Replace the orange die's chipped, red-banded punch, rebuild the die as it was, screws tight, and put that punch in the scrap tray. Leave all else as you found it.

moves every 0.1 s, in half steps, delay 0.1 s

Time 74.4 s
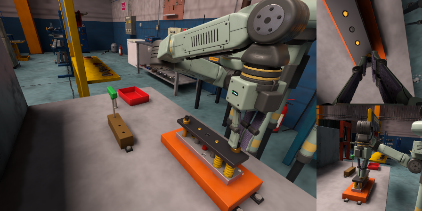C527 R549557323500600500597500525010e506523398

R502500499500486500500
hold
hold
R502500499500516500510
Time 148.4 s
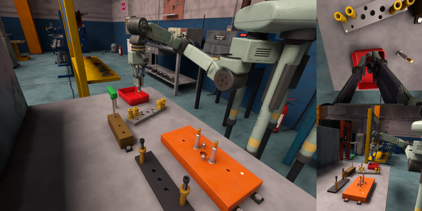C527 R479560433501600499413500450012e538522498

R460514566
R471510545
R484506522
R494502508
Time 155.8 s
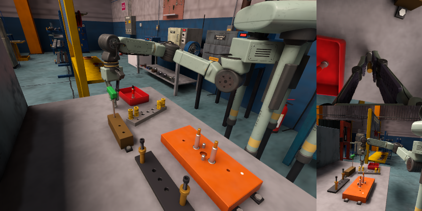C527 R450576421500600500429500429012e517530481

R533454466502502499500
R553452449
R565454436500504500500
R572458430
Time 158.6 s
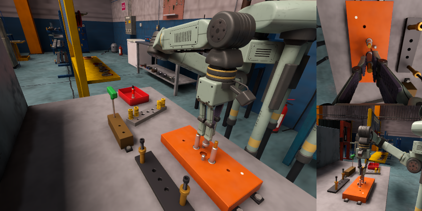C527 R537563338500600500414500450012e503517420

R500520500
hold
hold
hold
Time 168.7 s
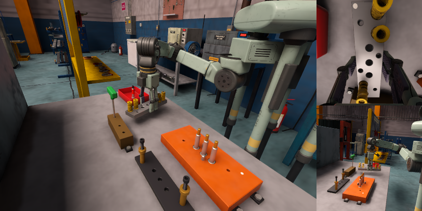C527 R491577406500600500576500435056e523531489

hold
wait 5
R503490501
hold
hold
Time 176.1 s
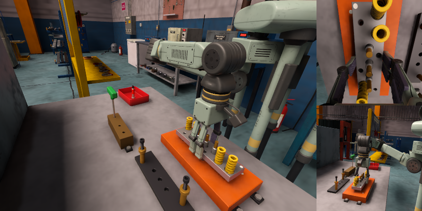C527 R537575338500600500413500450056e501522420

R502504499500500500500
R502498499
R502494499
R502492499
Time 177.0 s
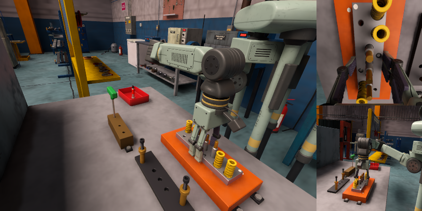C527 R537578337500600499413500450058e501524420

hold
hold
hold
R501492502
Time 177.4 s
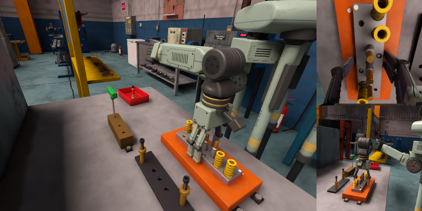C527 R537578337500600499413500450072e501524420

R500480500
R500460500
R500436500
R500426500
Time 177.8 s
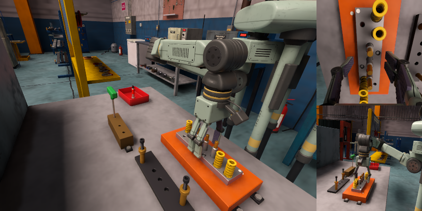C527 R537572338500600499413500450072e501522421

R500428500
R492442496
R480462490
R460480475
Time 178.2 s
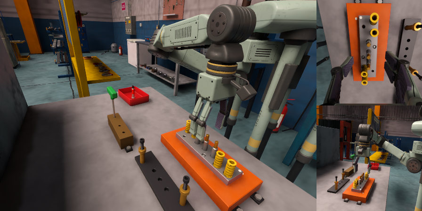C527 R536558337500600499413499450072e504515420

R437492462
R419504453
R412512449
R412516451
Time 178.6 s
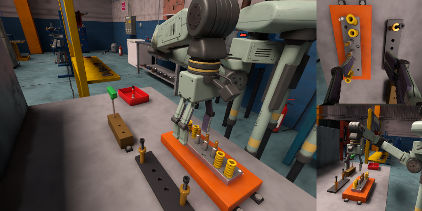C527 R522556329501600500413500450072e504516416

R420518455501498502500
R436516464
R458512474
R476506485
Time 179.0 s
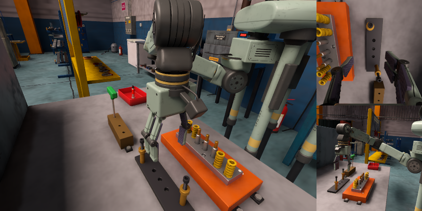C527 R507560320501600501414501449072e504519408

R489502493
hold
hold
hold
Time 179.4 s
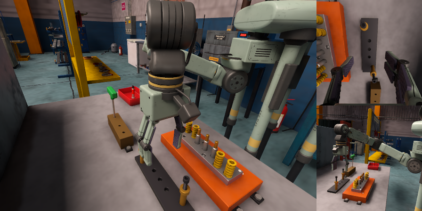C527 R505560318500600500414500449072e504520406

R501512502
R501524502
R500544500
R500560500
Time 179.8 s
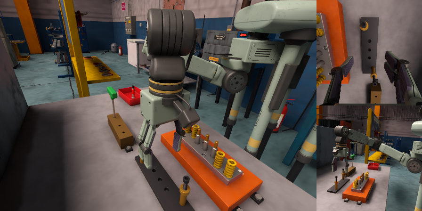C527 R505564319500600500414500449072e504521407

R498572501
R499574503
R500566500
R502552499
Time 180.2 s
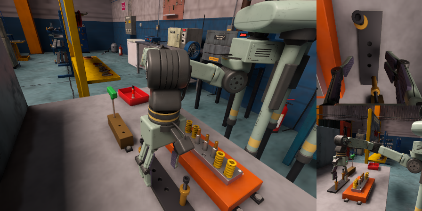C527 R505579319500600500414500449072e501528408

R500534500
R500524500
R500510500
hold
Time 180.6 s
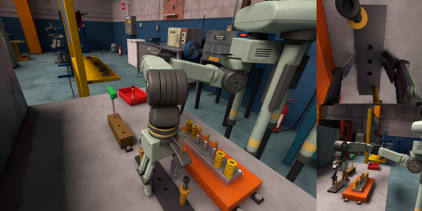C527 R505586319500600500414500449072e500532409

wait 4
R497500499
hold
hold
hold
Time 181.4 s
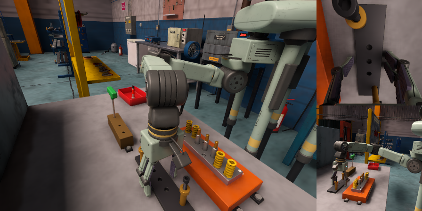C527 R504586319500600500414500449072e500532409

R500500500500502500460
R500500500500502500460
R500500500500500500460
R500500500500500500460
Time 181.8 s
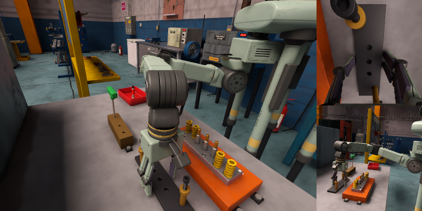C527 R504586319500600500413500450063e500532409

R500500500500500500460
R500500500500500500490
R500500500500500500490
R500500500500500500490
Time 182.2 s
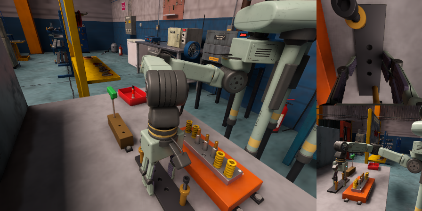C527 R505586319500600500414500450056e500532409

R500494500
R500486500
R500474500
R500460500
R502456499
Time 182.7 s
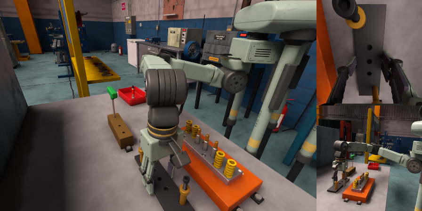C527 R504586319500600500414500450056e500531409

R502452499
R500452500
R500454500
R503458501
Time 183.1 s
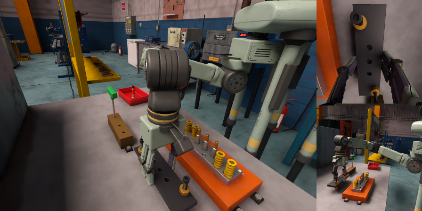C527 R504576319500600500414500450056e501527408

R501458502
R501456502
R504452501
R513444506
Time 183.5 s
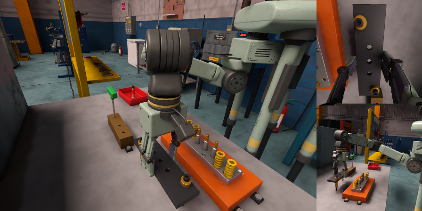C527 R504569319500600500414500450056e503523408

R523432513e507478508
R542426524e509470514
R559424533
R573426541
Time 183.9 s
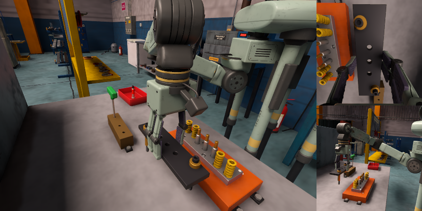C527 R509557321500600500413500450056e504518409

R578434544
R576448545
R573460543
R565476538
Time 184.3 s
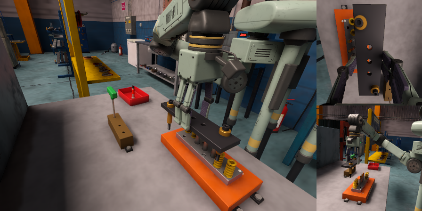C527 R525544330500600500413499450056e507510415

R549492528
R533508518
R520522510
R508534506
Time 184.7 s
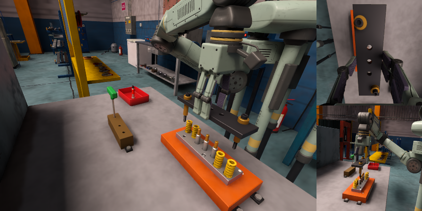C527 R536543337500600500414500450056e507508419

R503540501
R501538502
R502524499
R500510500
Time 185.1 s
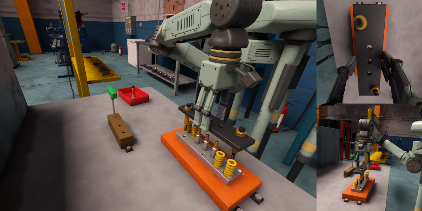C527 R537553338500600500414500450056e505512420

hold
hold
hold
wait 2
R501500502
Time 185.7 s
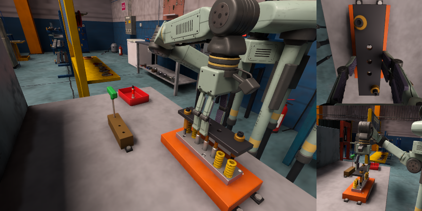C527 R537555337500600500414500450056e505513420

R501506502
R501512502
R500514500
R500518500
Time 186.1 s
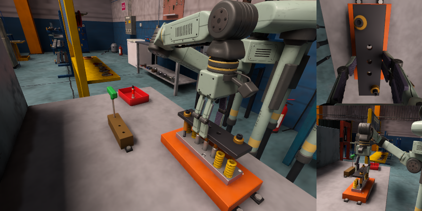C527 R537557338500600500414500450056e504514420

R501516502
R503512501
R500508500
hold
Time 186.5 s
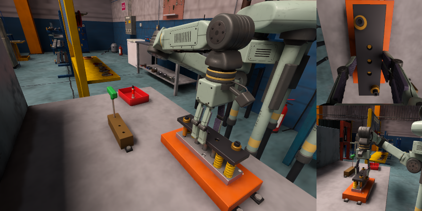C527 R537563338500600500414500450056e503516420

hold
hold
R501502502498500501512
hold
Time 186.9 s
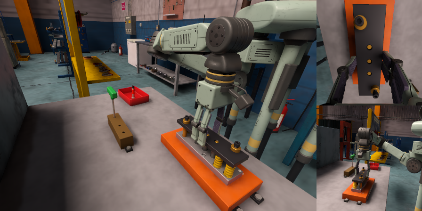C527 R537563338500600500414500450056e503517420

hold
hold
hold
R500500500
R500492500
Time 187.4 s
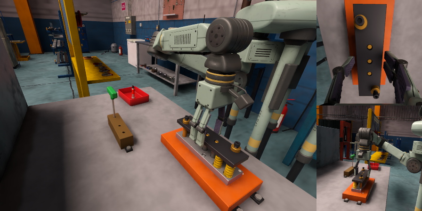C527 R537564338500600499414499450068e503517421

R500480500
R502470499500496500500
R501466497502490499500
R503468495502470499500
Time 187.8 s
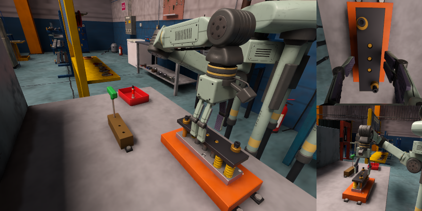C527 R537560338500600499414499449068e504515421

R508472491500438500500
R511476488498412501500
R512480486500400500500
R515484482501394502500e501508466
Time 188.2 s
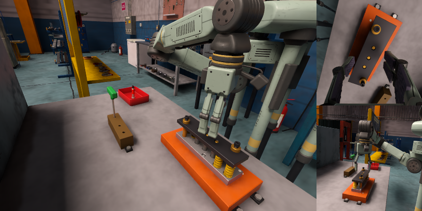C527 R539553336500600499449500414068e503517416

R517486480501392502500e506500467
R517488480501394502500e509490476
R517490480500392500500e507500470
R518490479498392501500e508494474
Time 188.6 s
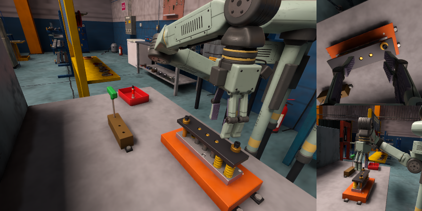C527 R542550331500600500526500403068e504518409

R518492477498392501500e508498472
R518496479501392502500e510492473
R520500479500390500500e507502470
R518504479500396500500e505514469
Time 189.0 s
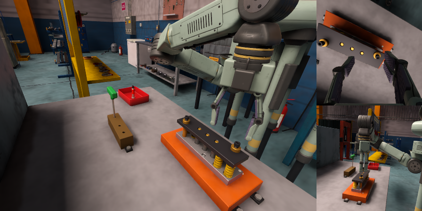C527 R546549327500600500588500452068e506518403

R517512480500398500500e506506475
R513518483498418501500e503506484
R510524491498450501500e499512490
R503528497500480500500
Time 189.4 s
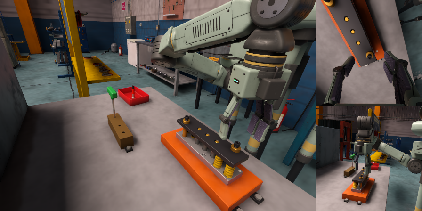C527 R550552323500600500599500515068e507519398

R500526500500494500500
R500516500
R500508500500500500500
hold
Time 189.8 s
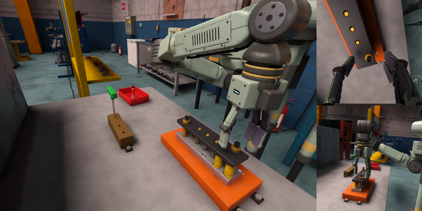C527 R550556323500600500598500520068e506522397

hold
hold
R500502500500500500460
R497504499500502500460
R497502499500516500460
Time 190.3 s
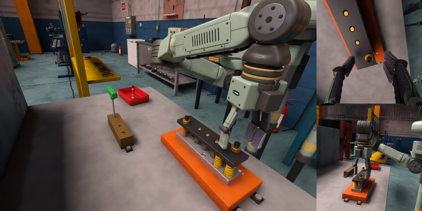C527 R550557323500600500598500520065e506522397

R500500500500534500460
R500500500500566500460
R500500500500594500460
R500500500500610500464
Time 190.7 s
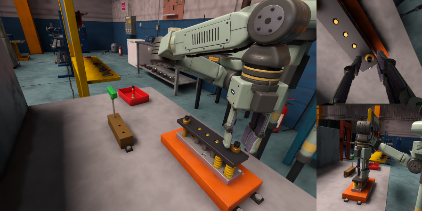C527 R549557323500600500599500484032e507520399

R501498502500610500500
R501498502499610498500e506480511
R502500499499612498500e504486507
R502500499500612500500e500498500
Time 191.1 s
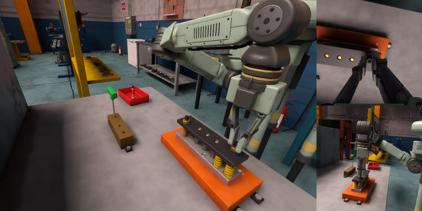C527 R549557323500600500556500417011e508513402

R502500499500614500500e500500500
R502500499499612498500e499504498
R501500497499612498500e501498502
R501500497500610500500e499502498
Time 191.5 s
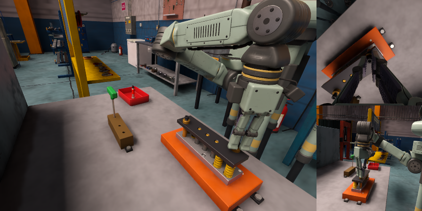C527 R550557323500600500477500403010e509513402

R501500497500612500500e499504496
R499500498500614500500e500500500
R499500498499612498500e501498502
R499500498499612498500e501498502
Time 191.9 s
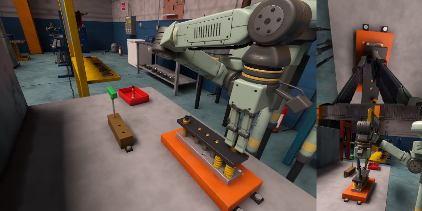C527 R550557323500600500413500451010e509512402

R499500498500614500500e499506496
R499500498500614500500e502496499
R499500498500612500500e500500500
R499500498500610500500e500498500
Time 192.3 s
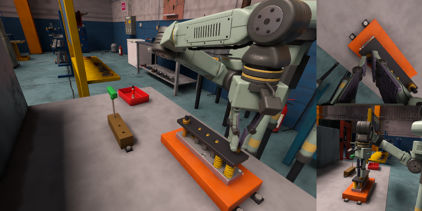C527 R550557323500600500405500531010e509512402

R499500498500612500500e499504498
R499500498500612500500e503496501
R499500498500612500500e501498502
R499500498500614500500e497504499
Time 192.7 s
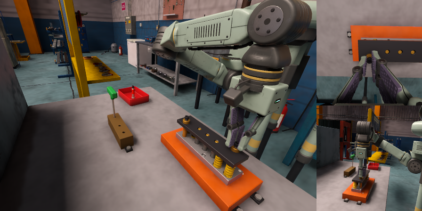C527 R550557323500600500458500591010e509512402

R499500498500612500500e500500500
R500500500500610500500e504488505
R500500500499608498500e501494504
R500500500499584498500
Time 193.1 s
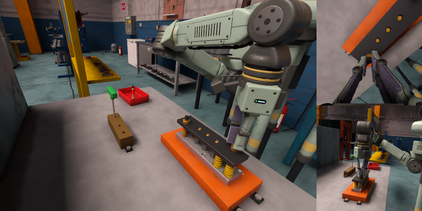C527 R550557323500600500538500593010e509512402

R500500500500558500500e505490503
R500500500500530500500
hold
hold
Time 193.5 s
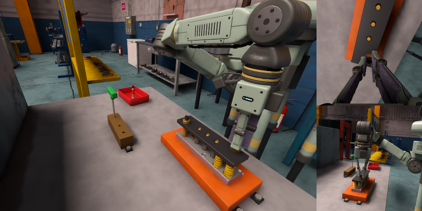C527 R550557323500600500569500573010e510510403

R500498500500482500510
R500498500500458500508
R500500500500428500500
R500502500500404500500e486540483
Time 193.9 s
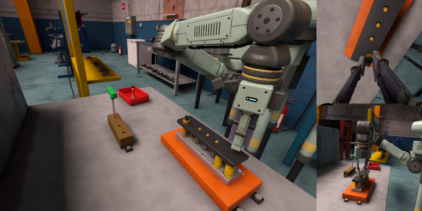C527 R550557323500600500552500586018e509511402

R502500499500390500500
R500500500500386500500
R500500500501390502500e494524489
R500500500499388503500e498512494
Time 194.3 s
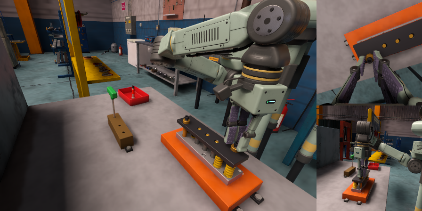C527 R550557323500600500475500597018e507520399

R500500500498386501500e500500500
R500500500500386500500e500500500
R500500500500388500500e502496499
R500500500500388500500e500500500
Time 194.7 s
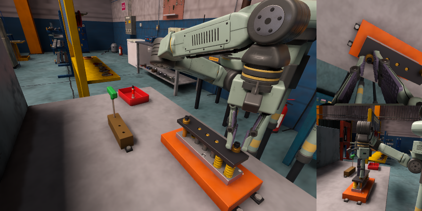C527 R550557323500600500416500555018e506521398

R500500500500388500500e501496502
R500500500498388501500e500500500
R500500500498388501500e501498502
R501500502500386500500e500502500
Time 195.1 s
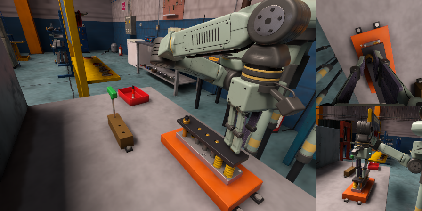C527 R550557323500600500406500465018e506521398

R500500500501388502500e499508496
R500500500500386500500e499504498
R500500500500386500500e498502501
R498500501498388501500e499496504
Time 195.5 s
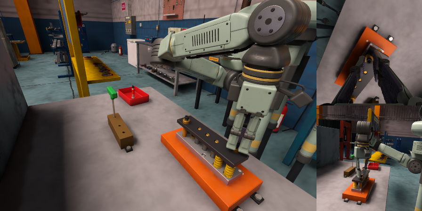C527 R550557323500600500463500407018e506521398

R500500500498388501500e500500500
R498500501501388502500e501498502
R500500500501384502500e501502496
R500498500500386500500e501496502
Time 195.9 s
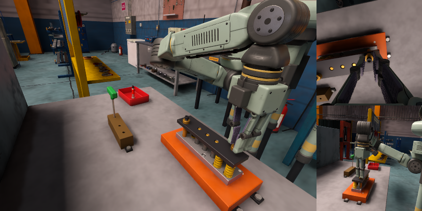C527 R549557323500600500543500410018e506521398

R500500500500384500500e500500500
R498500501500386500500e501496502
R500500500500388500500
R500500500498394501500
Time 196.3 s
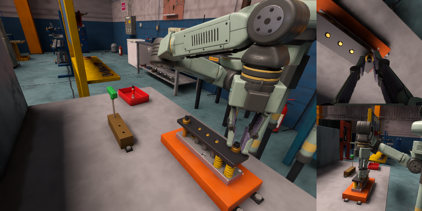C527 R549557323500600500596500471018e506521398

R502500499500432500500
R500500500500474500500
hold
hold
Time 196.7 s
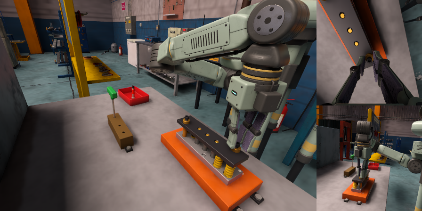C527 R550557323500600500599500512018e505525396

R500500500500518500482
R500500500500540500500
R500500500500572500500
R500500500502598499500
